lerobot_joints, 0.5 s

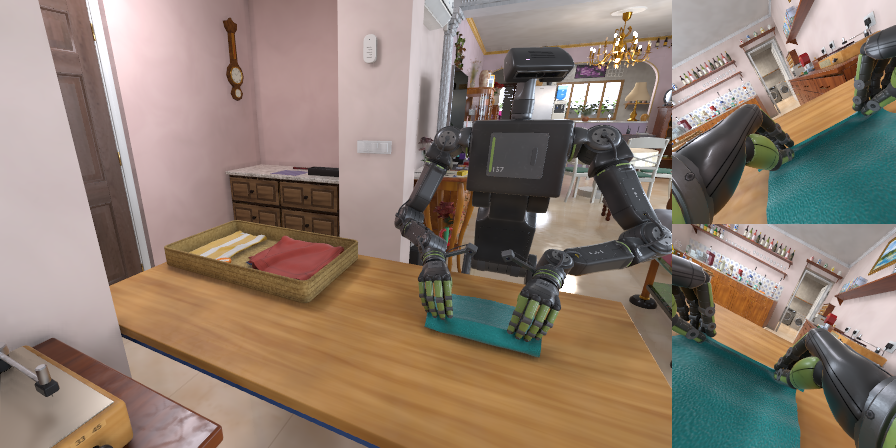R joints 19 21 -32 90 -2 -26 43, 602 -104 848, 54 30 -79, 81 7 58, 0, tips 15 40 126, 21 51 126, 4 49 127, -13 47 122, -28 49 109. L joints 36 24 -62 87 -24 -38 85, 603 40 845, 54 -29 -79, -82 5 -57, 0, tips 15 -36 125, 21 -50 126, 4 -49 126, -12 -47 122, -27 -49 110. Torso joints 445. Base. Camera 1334 -21 1295, -85 -44 -31, -46 89 -1
{"right_j1.pos": 19.3, "right_j2.pos": 20.7, "right_j3.pos": -31.8, "right_j4.pos": 90.4, "right_j5.pos": -2.1, "right_j6.pos": -26.2, "right_j7.pos": 43.2, "right_grip.pos": 0, "right_thumb_x.pos": 15.4, "right_thumb_y.pos": 39.9, "right_thumb_z.pos": 125.7, "right_index_x.pos": 21.2, "right_index_y.pos": 51.3, "right_index_z.pos": 125.9, "right_middle_x.pos": 3.8, "right_middle_y.pos": 49.0, "right_middle_z.pos": 126.5, "right_ring_x.pos": -12.8, "right_ring_y.pos": 47.3, "right_ring_z.pos": 121.7, "right_little_x.pos": -27.8, "right_little_y.pos": 49.3, "right_little_z.pos": 109.4, "left_j1.pos": 35.8, "left_j2.pos": 24.5, "left_j3.pos": -61.7, "left_j4.pos": 87.3, "left_j5.pos": -24.1, "left_j6.pos": -37.6, "left_j7.pos": 85.3, "left_grip.pos": 0, "left_thumb_x.pos": 14.6, "left_thumb_y.pos": -35.7, "left_thumb_z.pos": 125.1, "left_index_x.pos": 21.1, "left_index_y.pos": -50.5, "left_index_z.pos": 125.7, "left_middle_x.pos": 3.7, "left_middle_y.pos": -49.0, "left_middle_z.pos": 126.1, "left_ring_x.pos": -12.5, "left_ring_y.pos": -46.9, "left_ring_z.pos": 122.1, "left_little_x.pos": -27.1, "left_little_y.pos": -49.2, "left_little_z.pos": 109.6, "t1.pos": 444.7, "forward.pos": 0.0, "left.pos": 0.0, "turn_left.pos": 0.0}

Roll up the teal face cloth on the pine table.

{"right_j1.pos": 10.6, "right_j2.pos": 14.8, "right_j3.pos": -24.0, "right_j4.pos": 88.6, "right_j5.pos": -13.8, "right_j6.pos": -11.9, "right_j7.pos": 42.8, "right_grip.pos": 0, "right_thumb_x.pos": 16.3, "right_thumb_y.pos": 53.9, "right_thumb_z.pos": 121.3, "right_index_x.pos": 20.8, "right_index_y.pos": 43.5, "right_index_z.pos": 123.2, "right_middle_x.pos": 3.9, "right_middle_y.pos": 44.4, "right_middle_z.pos": 124.0, "right_ring_x.pos": -12.8, "right_ring_y.pos": 47.5, "right_ring_z.pos": 121.7, "right_little_x.pos": -27.7, "right_little_y.pos": 49.6, "right_little_z.pos": 109.4, "left_j1.pos": 25.9, "left_j2.pos": 21.8, "left_j3.pos": -55.0, "left_j4.pos": 85.6, "left_j5.pos": -48.8, "left_j6.pos": -31.8, "left_j7.pos": 96.5, "left_grip.pos": 0, "left_thumb_x.pos": 15.6, "left_thumb_y.pos": -47.8, "left_thumb_z.pos": 121.5, "left_index_x.pos": 20.6, "left_index_y.pos": -43.7, "left_index_z.pos": 123.7, "left_middle_x.pos": 4.1, "left_middle_y.pos": -46.3, "left_middle_z.pos": 124.9, "left_ring_x.pos": -12.5, "left_ring_y.pos": -46.8, "left_ring_z.pos": 122.0, "left_little_x.pos": -27.5, "left_little_y.pos": -49.7, "left_little_z.pos": 109.6, "t1.pos": 444.8, "forward.pos": -0.1, "left.pos": 0.1, "turn_left.pos": 0.0}
